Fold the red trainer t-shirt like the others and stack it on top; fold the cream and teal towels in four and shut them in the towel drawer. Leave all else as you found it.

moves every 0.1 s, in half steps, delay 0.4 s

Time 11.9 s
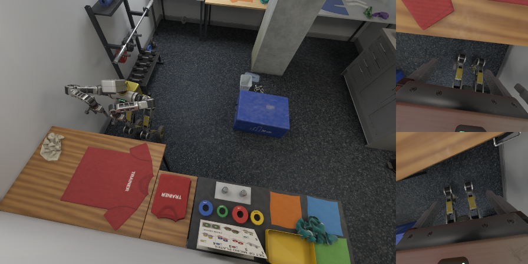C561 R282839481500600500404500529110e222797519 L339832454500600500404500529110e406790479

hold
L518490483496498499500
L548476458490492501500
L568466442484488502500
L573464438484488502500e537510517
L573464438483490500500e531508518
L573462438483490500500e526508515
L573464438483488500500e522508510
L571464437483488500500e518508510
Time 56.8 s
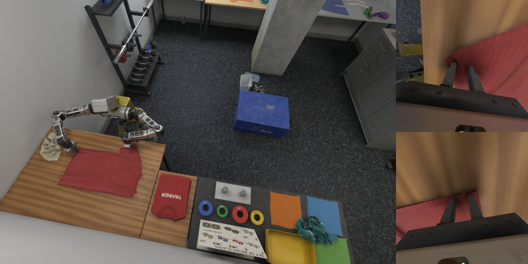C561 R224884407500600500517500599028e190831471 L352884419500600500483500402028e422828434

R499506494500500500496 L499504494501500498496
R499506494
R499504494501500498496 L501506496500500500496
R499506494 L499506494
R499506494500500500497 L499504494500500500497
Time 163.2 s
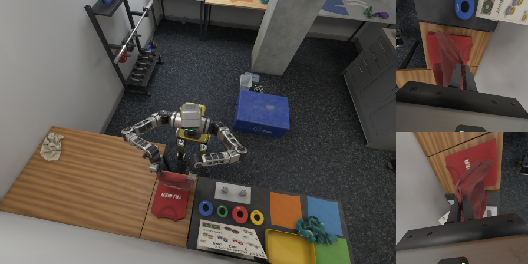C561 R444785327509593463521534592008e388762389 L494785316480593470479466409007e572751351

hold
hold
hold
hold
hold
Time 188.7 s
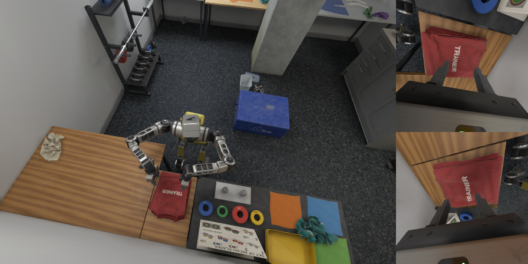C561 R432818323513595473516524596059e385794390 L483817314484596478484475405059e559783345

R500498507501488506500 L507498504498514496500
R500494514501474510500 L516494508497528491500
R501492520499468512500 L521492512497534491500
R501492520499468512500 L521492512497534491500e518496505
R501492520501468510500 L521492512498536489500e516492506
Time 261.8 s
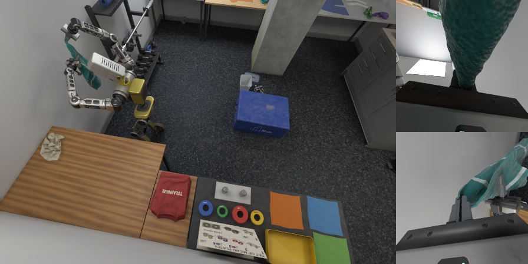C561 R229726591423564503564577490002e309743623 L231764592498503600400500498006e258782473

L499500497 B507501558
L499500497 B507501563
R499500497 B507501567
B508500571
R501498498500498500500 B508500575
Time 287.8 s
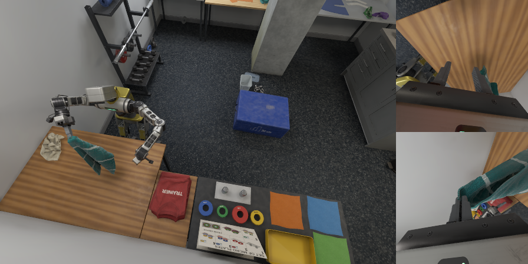C561 R320727364535547419482588543002e259748446 L393823364463592511442486420051e432791425

R484498509500490500500 L481510499508496513500
R484500509499490502500 L480510501508498513500
R484500509499490502500 L482510502508498513500
R486500510500490500500 L483510500508496513500
R484500509500488500500 L481508499508496513500
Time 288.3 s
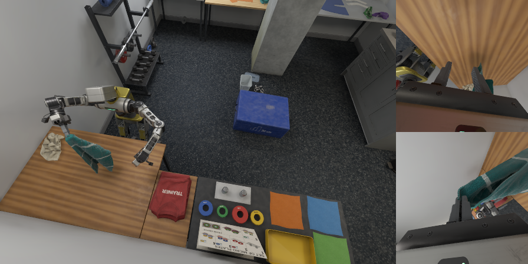C561 R316727366543547423478588541002e253749445 L387825364452586517446486417048e431794423

R483500510500488500500 L480508501508498513500
R483500510500490500500 L480510501508496513500
R484500509502490501500 L481510499508496513500
R486500510502490501500 L481510499508496513497
R484500509500490500500 L481510499510498514500
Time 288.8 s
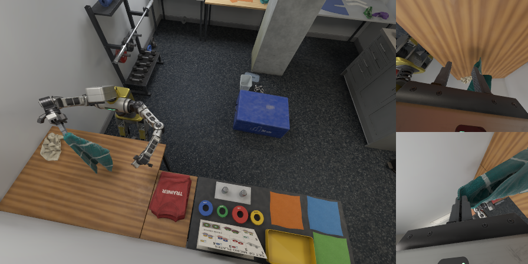C561 R311727369550547427473589538002e247752445 L382828364442578522450486415048e430797422

R483500510500490500500 L483508500510498514500
R483500510500490500500 L481508499508496513500
R486500510500488500500 L481508499508496513500
R486500510499488502500 L481510499508496513500
R484498509500490500500 L481510499508496513500
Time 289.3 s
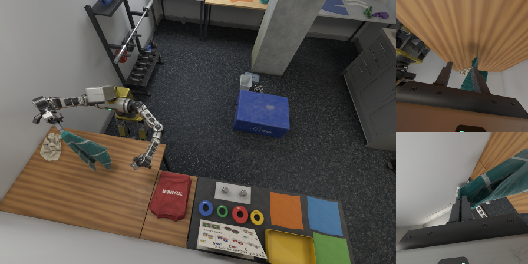C561 R308727371556547432470588537002e244754445 L378830364433569526454488412045e428800420

R483500510500490500500 L483508500508498513500
R483500510500490500500 L483508500508498513500
R484500509500490500500 L481508499508496513500
R484500509500490500500 L481510499508496513497
R483498510500490500500 L481508499508496513500
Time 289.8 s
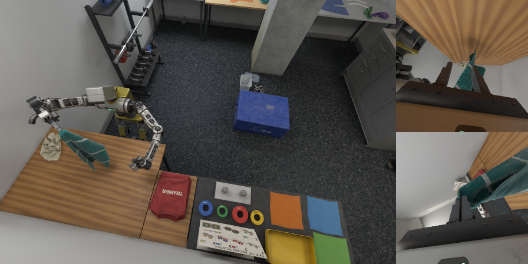C561 R303727374563547438466588533002e240756445 L372833364423557529458490410045e427804419

R483498510500490500500 L481508499508498513500
R486500510499490502500 L483508500508498513500
R484500509500488500500 L483510500508496513500
R483500510500488500500 L481508499508496513500
R483500510500490500500 L482508498509498511500
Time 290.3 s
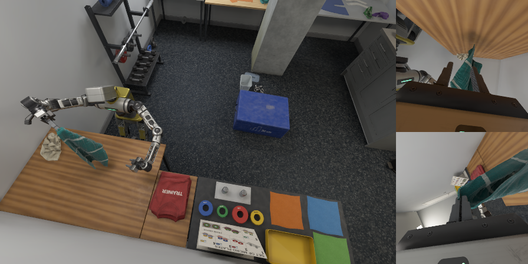C561 R298727377569547445464588530002e237758445 L367835364416545531462492408042e425809418

R483500510500490500500 L482508498508498513500
R483500510500490500500 L484508499510496514500
R486500510499490502500 L483508500510496514500
R486500510499490502500 L482508498508496513500
R483500510500490500500 L482508498508496513500
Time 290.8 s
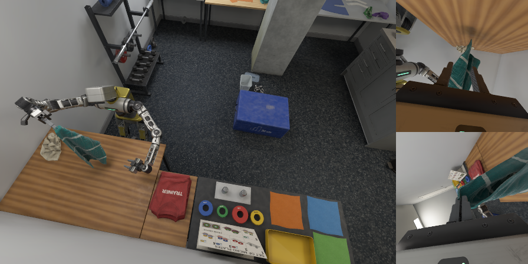C561 R294727379574547452461588526002e236759445 L362838363411532532465495406042e423813417

R484500509500490500500 L484508499507496512500
R491500506 L490504501504498508500
R498500503500498500500
hold
L500502500
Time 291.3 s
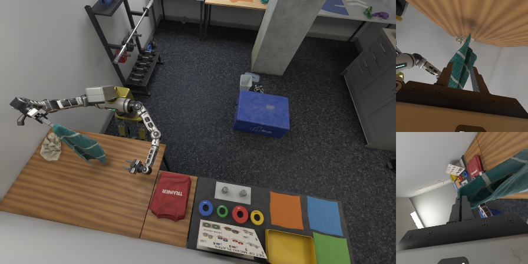C561 R290727382578547459458588522002e235760445 L357840363406518530469499405042e421818417

hold
hold
hold
hold
hold
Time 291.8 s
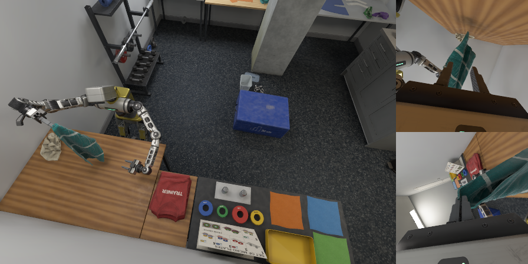C561 R289727382578547459458588522002e235760445 L357840363406517530469500405042e420819417

hold
hold
hold
hold
hold
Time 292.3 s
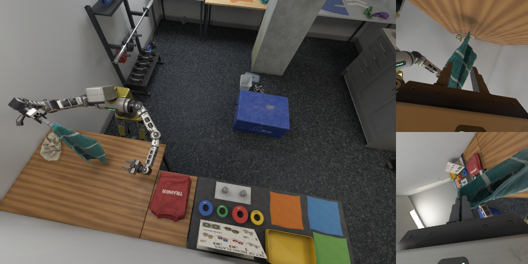C561 R289727382578547459458588522002e235760445 L357840363406517530469500405042e420819417

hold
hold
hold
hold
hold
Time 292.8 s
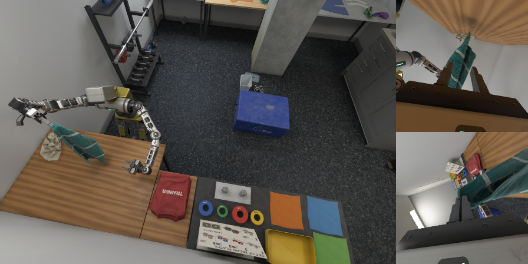C561 R289727382578547459458588522002e235760445 L357840363406517530469500405042e420819417

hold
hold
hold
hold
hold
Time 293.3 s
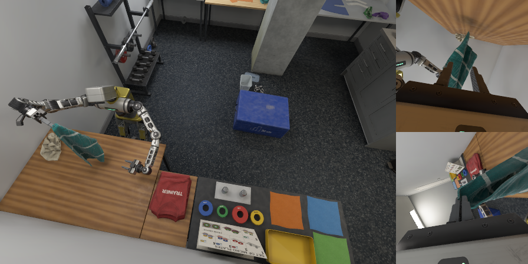C561 R289727382578547459458588522002e235760445 L357840363406517530469500405042e420819417

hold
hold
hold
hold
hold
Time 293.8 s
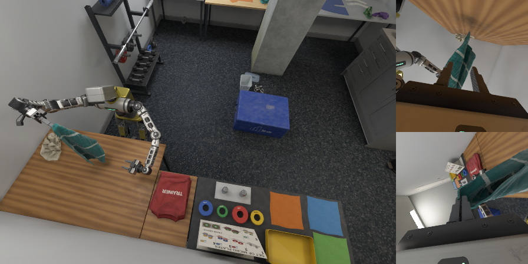C561 R289727382578547459458588522002e235760445 L357840363406517530469500405042e420819417

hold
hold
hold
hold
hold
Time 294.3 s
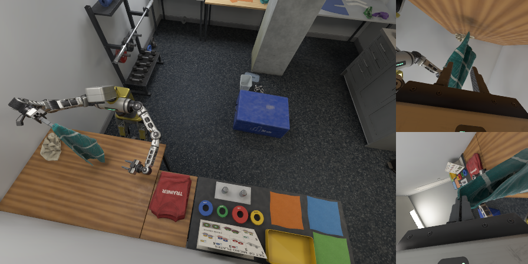C561 R289727382578547459458588522002e235760445 L357840363406517530469500405042e420819417

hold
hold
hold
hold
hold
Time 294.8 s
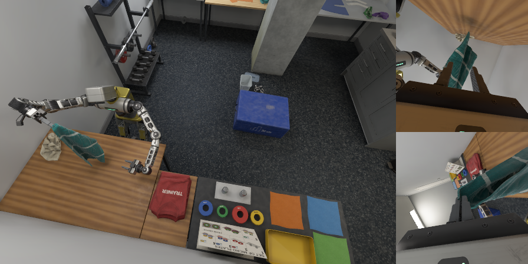C561 R289727382578547459458588522002e235760445 L357840363406517530469500405042e420819417

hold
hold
L472500495502500501500
L443498491502498504505e477504484
L430498489501498506500e471504483
L433500489501498506508e468506483
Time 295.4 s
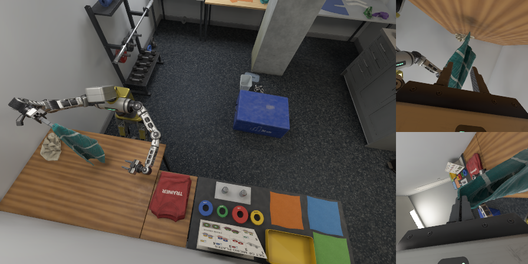C561 R289727382578547459458588522002e235760445 L357840363406517530469500405042e420819417

L433500489503498507500
L434500487503496507512
L434500487501496506500
L433500489501498506503
L433498489501498506500
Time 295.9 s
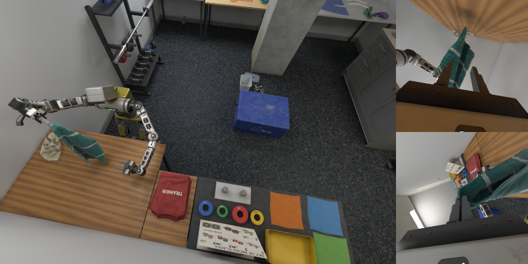C561 R289727382578547459458588522002e235760445 L344840361405513529470500405042e414820413

L433500489501496506503
L434500487501496506500
L437500489502498504500
L461498493
hold
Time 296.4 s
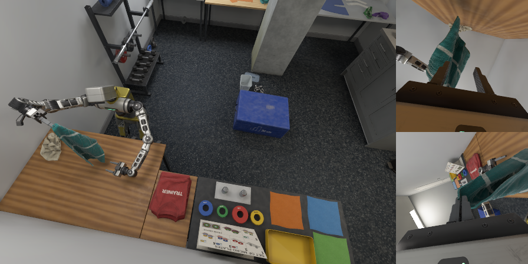C561 R289727382578547459458588522002e235760445 L323840357404507527473500404060e400823409

hold
hold
hold
hold
hold
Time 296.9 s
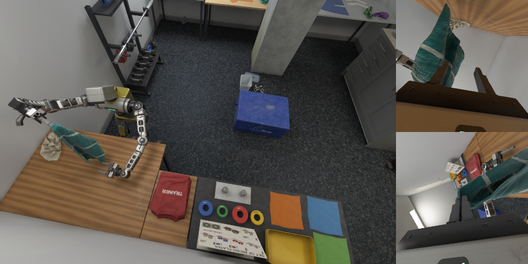C561 R289727382578547459458588522002e235760445 L313840356404504526474500403060e393824407

L500502500
hold
hold
hold
hold
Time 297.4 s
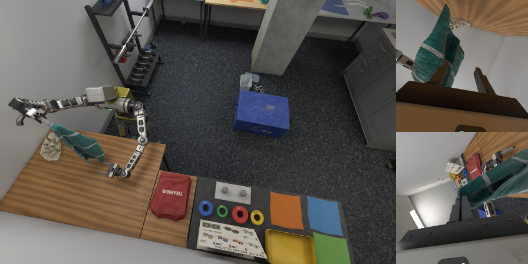C561 R289727382578547459458588522002e235760445 L313840356404504526474500403060e393824407

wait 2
L478500507501500503496
L458500513501500503493
L449500514500500500500
L449500514498500499496
L451500515
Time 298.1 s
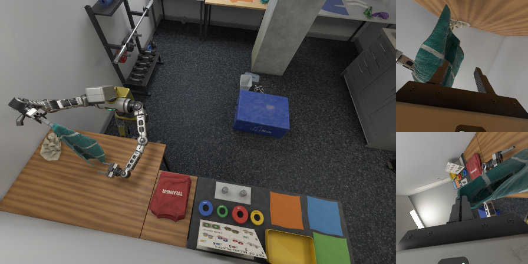C561 R289727382578547459458588522002e235760445 L313840356404504526474500403060e393824407

L451500515500498500496e484498494
L451500515
L455500513
L471502507
hold
